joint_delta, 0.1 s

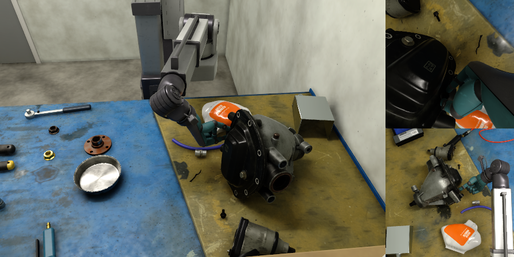R joints 103 98 231 42 -108 68, 64 -679 1056, 96 22 -20, -15 -21 -97, 2, tips 15 31 122, 16 62 122, 7 35 81, -8 30 75, -18 32 65. Torso joints 598. Camera -97 -1334 1703, 6 73 -69, 100 -8 0

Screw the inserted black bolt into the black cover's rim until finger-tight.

R500500500500500500499t491501500i508498500m500500500r500500500l500500500
